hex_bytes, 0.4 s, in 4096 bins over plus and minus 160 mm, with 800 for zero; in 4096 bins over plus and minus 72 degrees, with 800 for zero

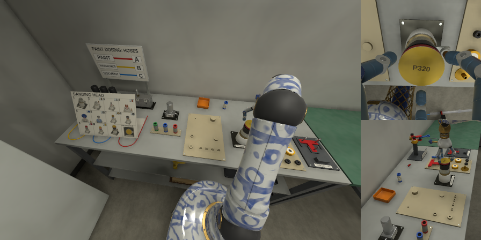R 419 517 462, 0 100 1, 80 0 -60, 79, tips 0 -47 146, 41 23 147, -41 24 147. Base. Head 9 47. Camera 1562, 0 73 68, 100 0 0

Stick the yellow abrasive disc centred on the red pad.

8018007F28008008008948008608007987CE7FF85C7C17FF800800800800800
